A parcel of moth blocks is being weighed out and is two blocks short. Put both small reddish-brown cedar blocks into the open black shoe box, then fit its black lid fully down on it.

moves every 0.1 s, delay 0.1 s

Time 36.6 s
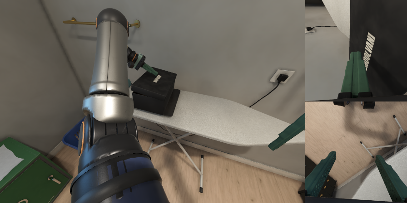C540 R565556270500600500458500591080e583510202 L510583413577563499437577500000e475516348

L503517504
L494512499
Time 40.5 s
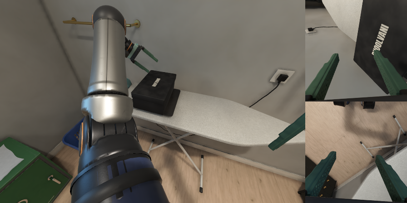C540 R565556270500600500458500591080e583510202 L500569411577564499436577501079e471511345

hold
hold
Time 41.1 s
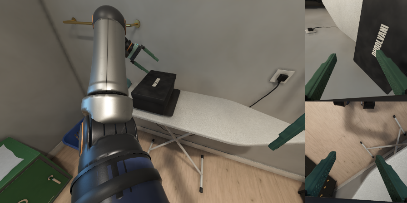C540 R565556270500600500458500591080e583510202 L500569411577564499436577501080e471511345

hold
hold
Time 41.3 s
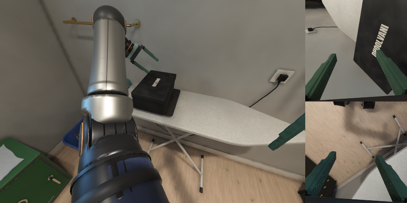C540 R565556270500600500458500591080e583510202 L500569411577564499436577501080e471511345

done
